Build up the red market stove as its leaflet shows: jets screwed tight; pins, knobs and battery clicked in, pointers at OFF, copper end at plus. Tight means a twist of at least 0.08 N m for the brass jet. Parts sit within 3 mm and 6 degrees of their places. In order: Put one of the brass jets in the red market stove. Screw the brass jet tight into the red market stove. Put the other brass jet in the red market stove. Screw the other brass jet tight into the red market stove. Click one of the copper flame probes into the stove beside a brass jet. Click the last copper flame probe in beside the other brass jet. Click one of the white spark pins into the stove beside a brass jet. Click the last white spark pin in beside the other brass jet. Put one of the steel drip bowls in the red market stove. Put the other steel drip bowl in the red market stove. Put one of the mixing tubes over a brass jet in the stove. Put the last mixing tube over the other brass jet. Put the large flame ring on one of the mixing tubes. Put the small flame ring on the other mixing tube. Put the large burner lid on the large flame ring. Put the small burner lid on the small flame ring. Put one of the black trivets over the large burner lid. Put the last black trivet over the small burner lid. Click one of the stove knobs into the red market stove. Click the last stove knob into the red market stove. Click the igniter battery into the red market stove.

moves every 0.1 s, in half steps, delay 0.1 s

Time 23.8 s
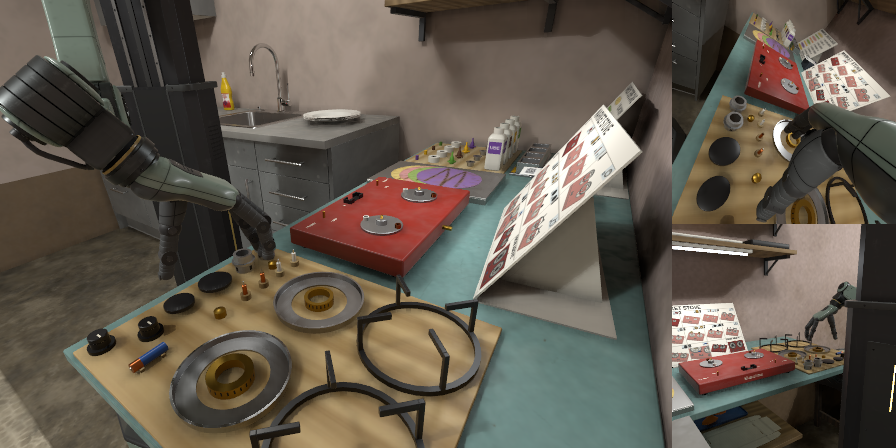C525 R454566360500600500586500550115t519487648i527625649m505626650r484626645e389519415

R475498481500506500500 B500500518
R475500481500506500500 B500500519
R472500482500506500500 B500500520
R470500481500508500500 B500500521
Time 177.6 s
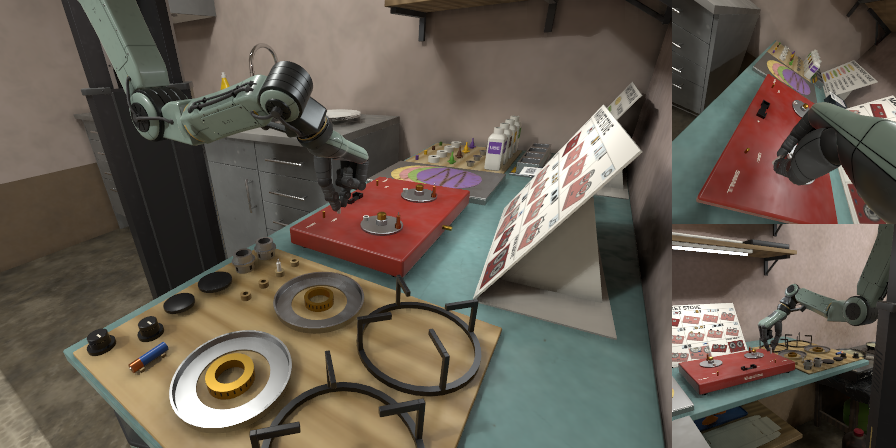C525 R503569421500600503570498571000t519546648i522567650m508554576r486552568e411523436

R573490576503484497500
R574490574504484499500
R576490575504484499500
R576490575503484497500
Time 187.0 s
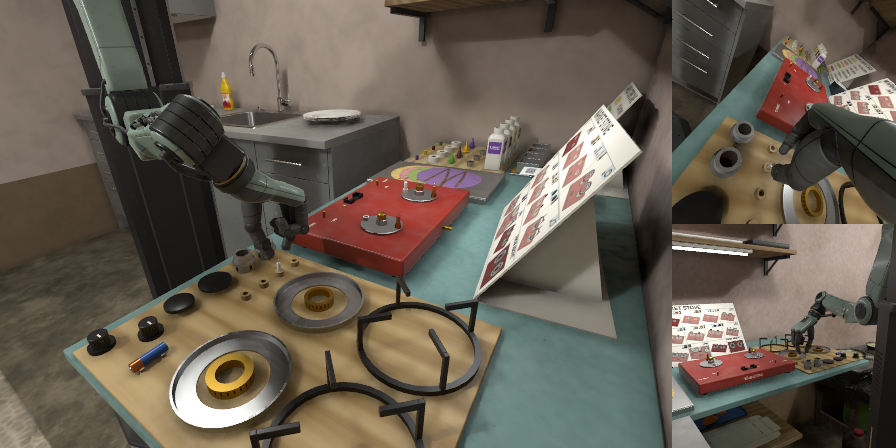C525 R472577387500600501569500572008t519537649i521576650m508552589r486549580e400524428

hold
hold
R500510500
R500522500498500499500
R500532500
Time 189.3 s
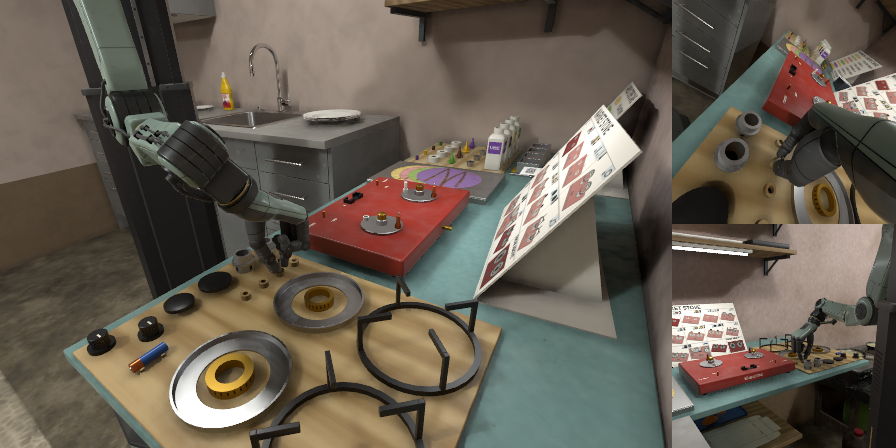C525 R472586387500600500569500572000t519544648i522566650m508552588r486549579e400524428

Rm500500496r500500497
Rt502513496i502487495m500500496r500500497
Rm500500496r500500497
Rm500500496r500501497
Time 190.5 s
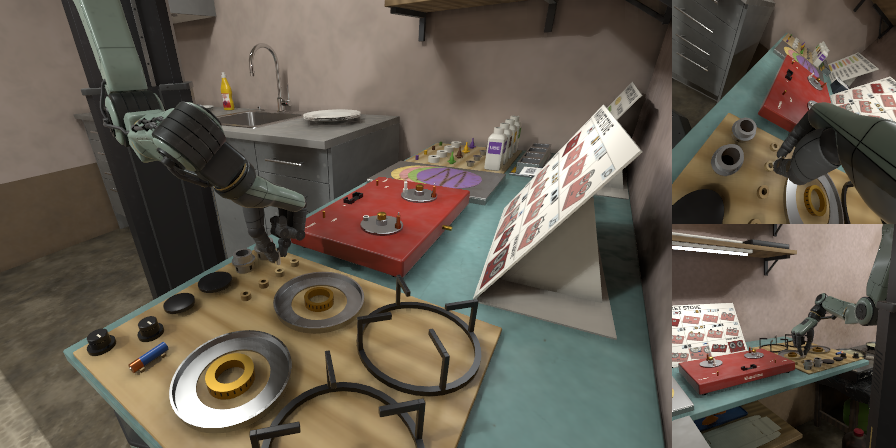C525 R472579387500600499569500572000t519545648i522566650m508554576r486551568e400524429

hold
R500498500
hold
hold
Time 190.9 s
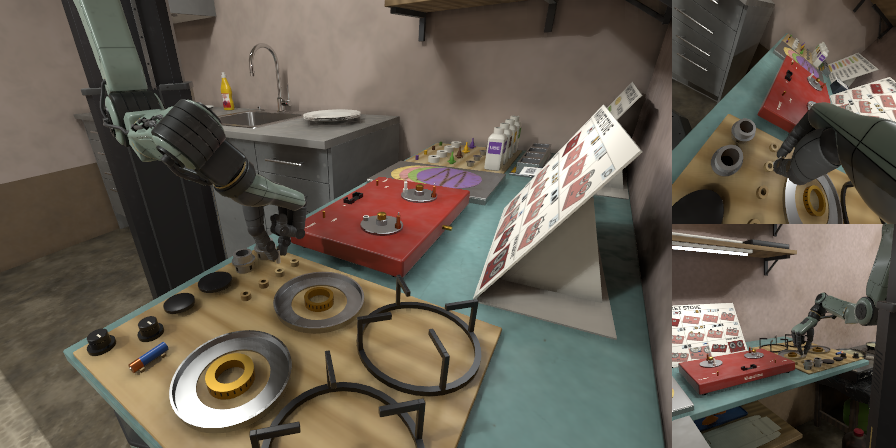C525 R472579387500600500569500572000t519545648i522566650m508554576r486552568e400524428

hold
R509498505
R517494512
R530486523503500499500
R543480534504500499500
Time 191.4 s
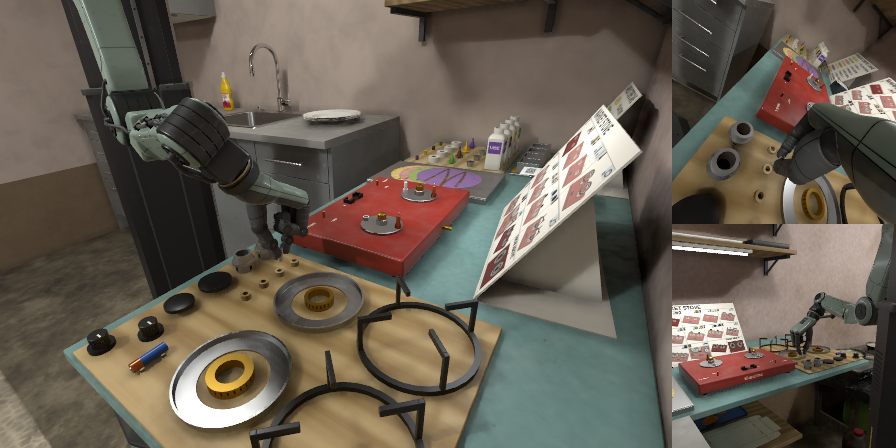C525 R474579388500600500569500572000t519545648i522566650m508554576r486552568e401524429

R560474546504500499500
R570470554505500498500
R575470557505500498500
R579470559507500498500
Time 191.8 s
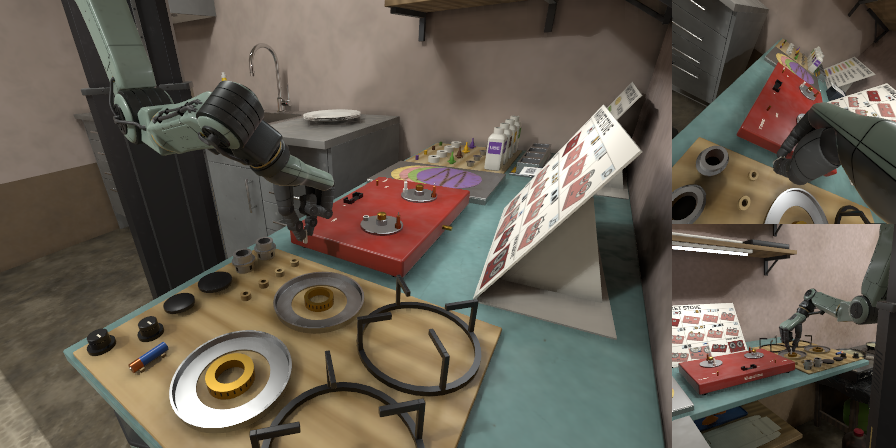C525 R486573398501600503569498572000t519545648i522566650m508554576r486552568e406523429

R579474561507500498500
R577476558508500496500
R570480554
R562484547505500498500
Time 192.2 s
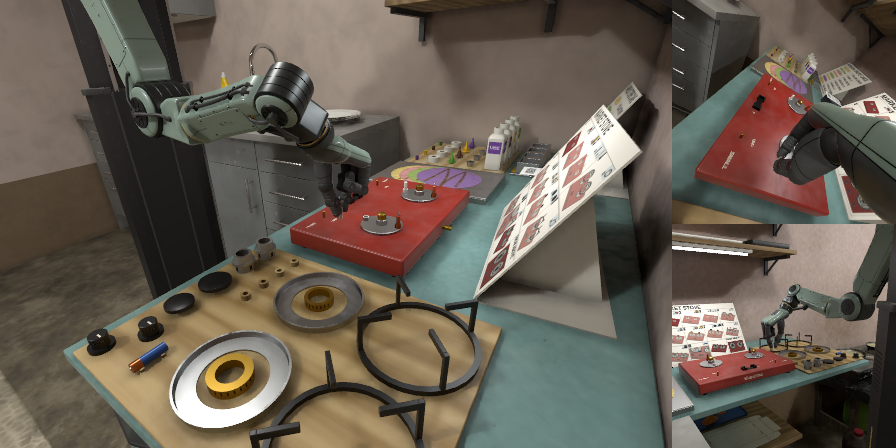C525 R503567411501600507569494572000t519545648i522566650m508554576r486552568e415520430

R545502534
R530520523503500497500
R515526511
R503520503
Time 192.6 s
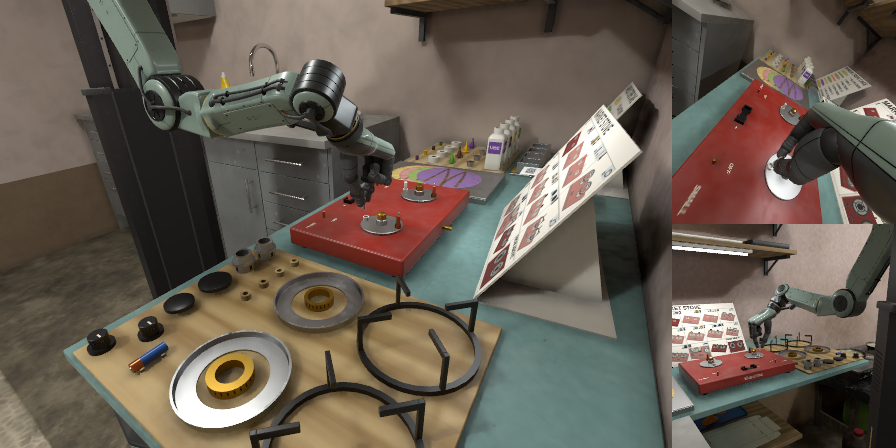C525 R514568419502600510569492572000t519545648i522566650m508554576r486552568e421517430

R498512499
hold
R500500500
hold
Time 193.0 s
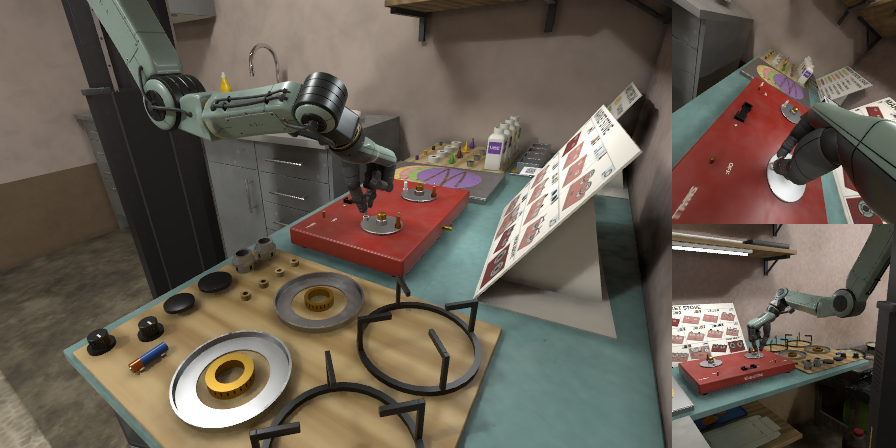C525 R515570420503599510569491572000t519545648i522566650m508554576r486552568e421518431

hold
R500504500499502502500
R501506498501502503500
R501506498501500503500
R501506498
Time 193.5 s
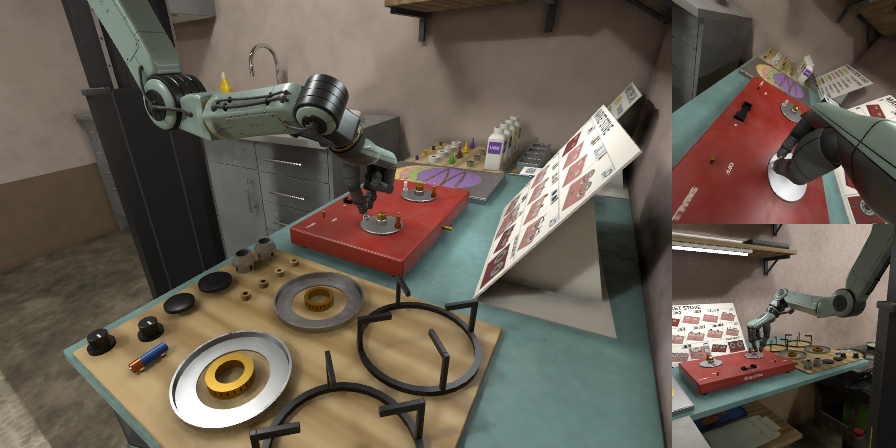C525 R515571420502599511570491571000t519545648i522566650m508554576r486552568e421517430

R499508502
R499506502
hold
hold
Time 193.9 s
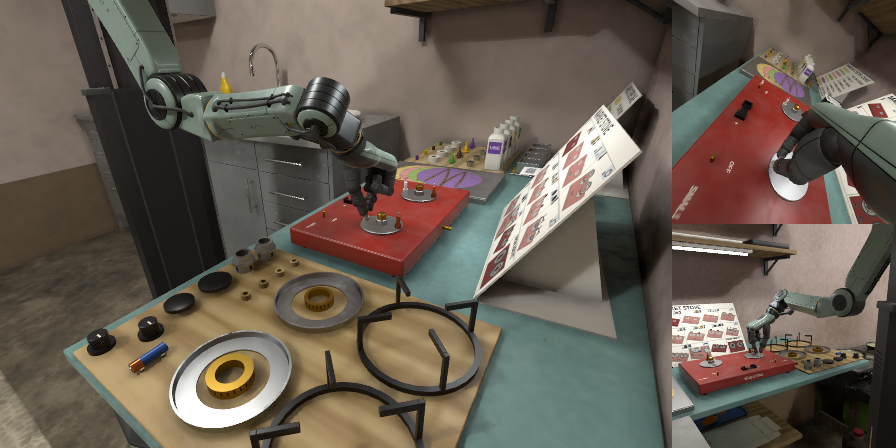C525 R515572420501599510569492571000t519545648i522566650m508554576r486552568e422517430

hold
hold
R500502500
hold
hold
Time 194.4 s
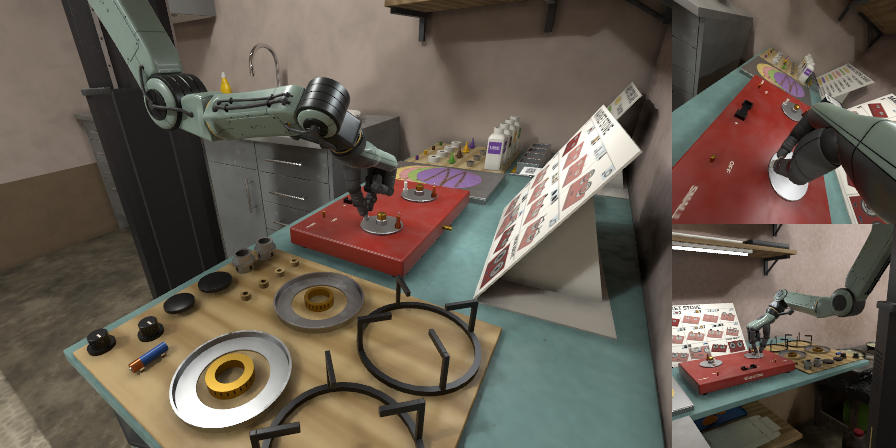C525 R515572420501599510569492571000t519545648i522566650m508554576r486552568e422517430

R500508500
R500514500
R500516500
R499518502
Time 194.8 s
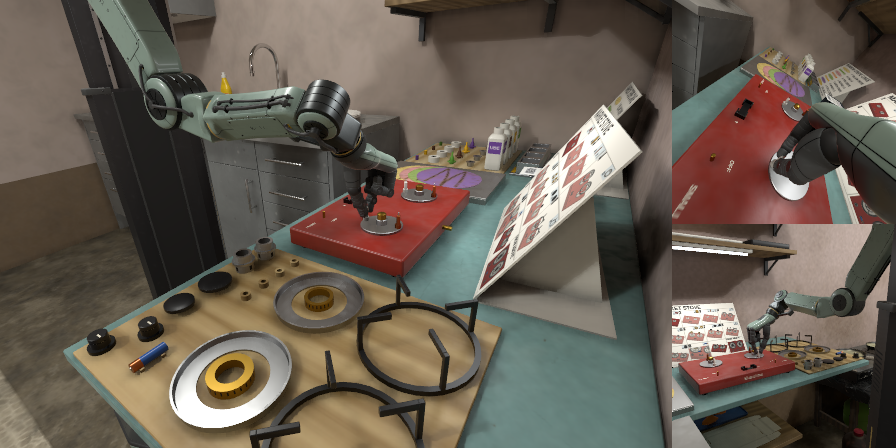C525 R515573420501599510569492571000t519545648i522566650m508554576r486552568e422517430

hold
hold
R498506499
R498502499
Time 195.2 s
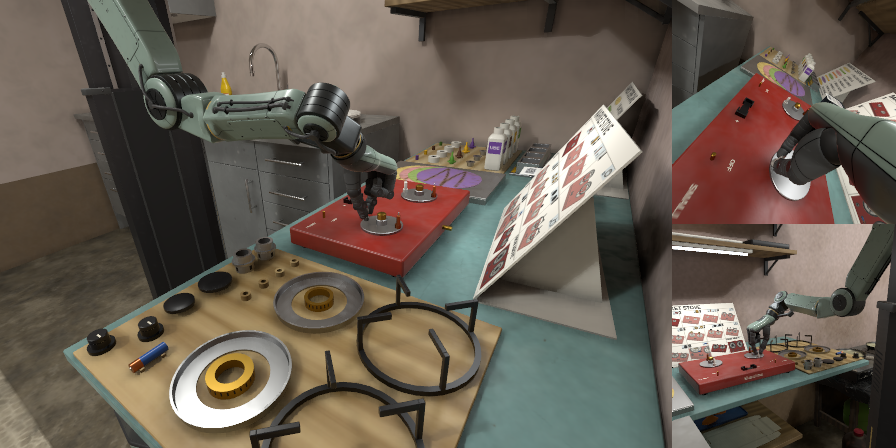C525 R515574420502599510569491571000t519545648i522566650m508554576r486552568e422517430

R500500500
R500496500
hold
hold
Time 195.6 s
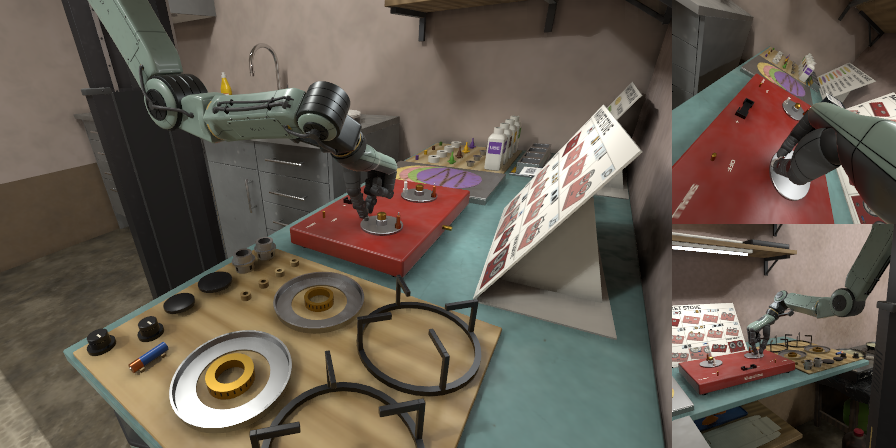C525 R515574420501599510569492572000t519545648i522566650m508554576r486552568e422517430

hold
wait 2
R499498502497500497500
R499498502491500495500
R499500504489500494500
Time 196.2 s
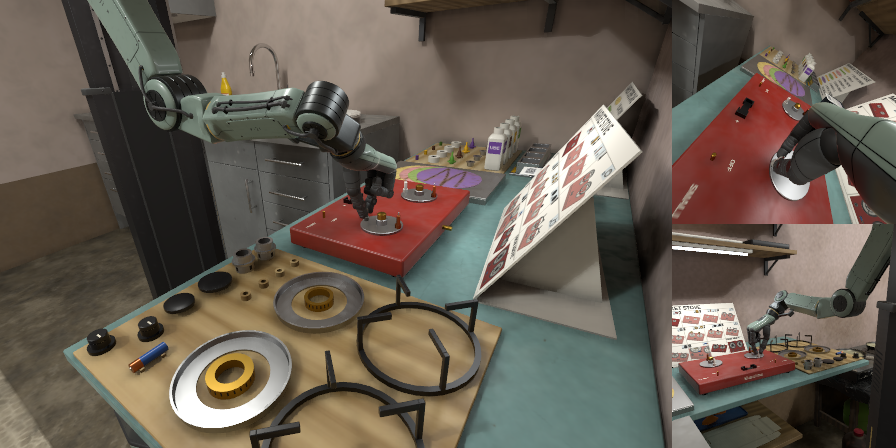C525 R515574420502600510569492572000t519545648i522566650m508554576r486552568e421518431

R497500503491500495500
R497500501495500496500
hold
hold
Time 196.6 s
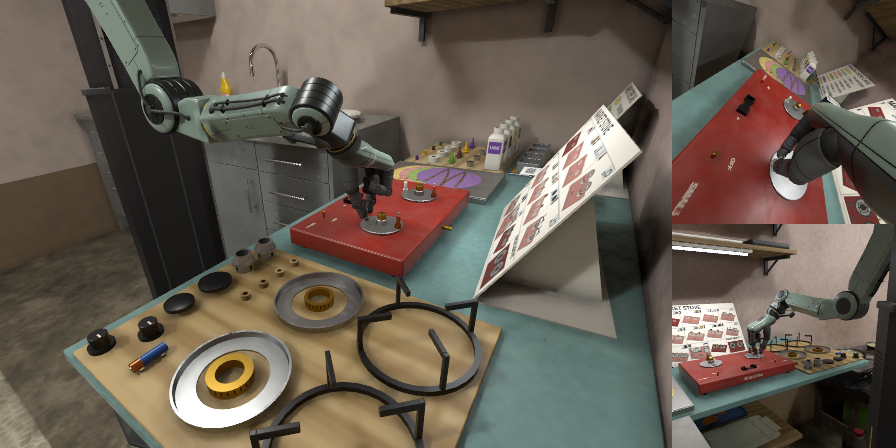C525 R515574420506600503569494572000t519545648i522566650m508554576r486552568e418519433

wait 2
Rt502507498i501494498
Rt501500500i500499500
Rt500499500i500501500
hold
R500502500t500499500i500501500
Rt500499500
Rt500495500i499505500m500500501r500500501
Rt500493500i499508500m500501504r500498505
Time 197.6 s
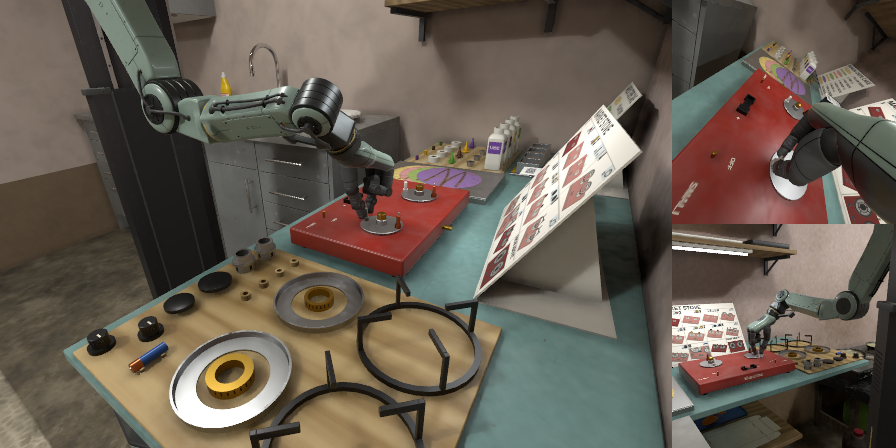C525 R515574420506600503569494572000t519542649i522569650m508554576r486552568e418519433

Rt500495500m500498508r500499506
Rm500498509r500499506
Ri500501500m500498507r500499506
Rm500500503r500499505
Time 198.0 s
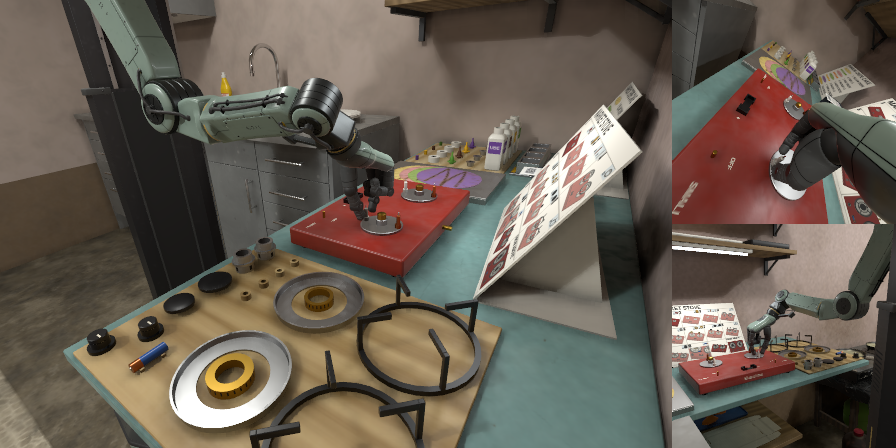C525 R515574420506600503569494572008t519537649i521576650m508553585r486550574e418519433

Rm500500503r500499504
hold
Rm500500503
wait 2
R500492500
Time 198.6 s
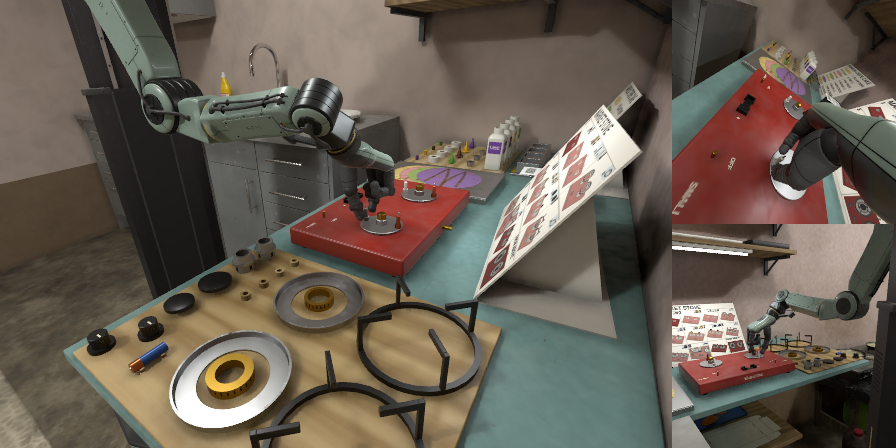C525 R515574420506600503569494572008t519537649i521576650m508552589r486549579e418519433

R500484500
R500474500
R500466500
R500470500
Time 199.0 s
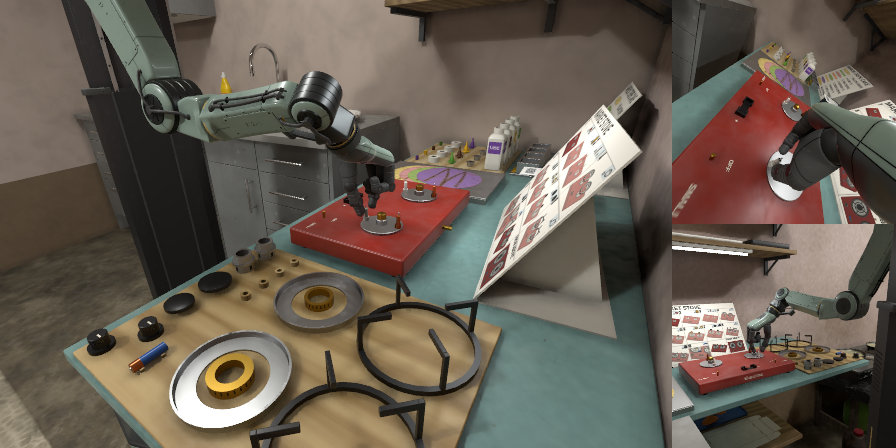C525 R515571420506600503569494572008t519537649i521576650m508553589r486549579e418519433

R500480500
hold
hold
R500500500
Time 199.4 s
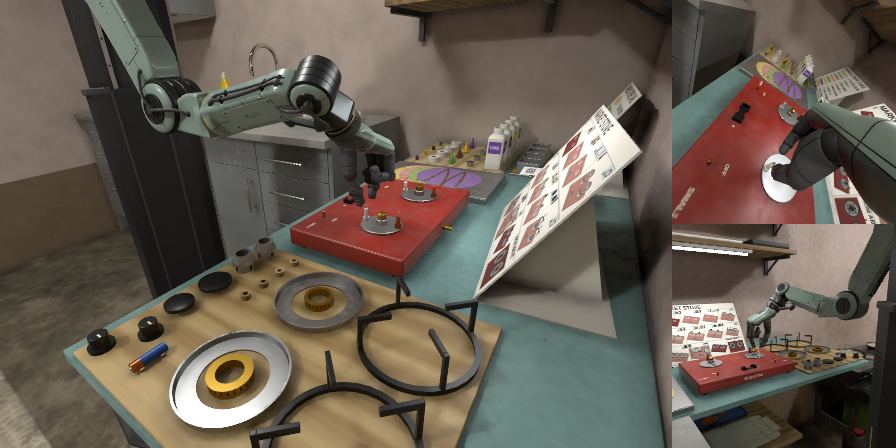C525 R515566420506600503569494572008t519537649i521576650m508553589r486549579e419519433

hold
hold
Rt500491502i499513501m499501505r500500502
Rt499466502i499538497m498514526r499501515
Rt499441493i501560487m496554545r497530547
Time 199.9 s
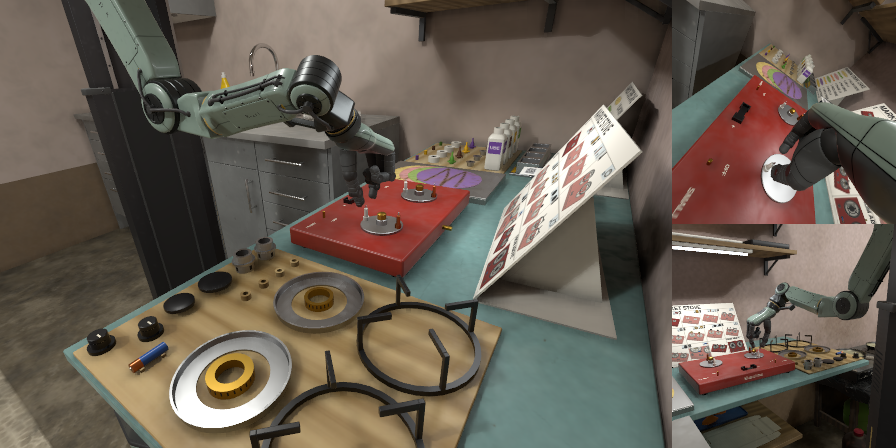C525 R515566420506600503569494572016t519532650i521582651m508553593r486549580e419519433

Rt498434479i505560479m497586535r496582550
Ri506543479m499588510r498602526
Rt499475483i505521487r501572501
Rt502491492i503509493m501523492r501536488
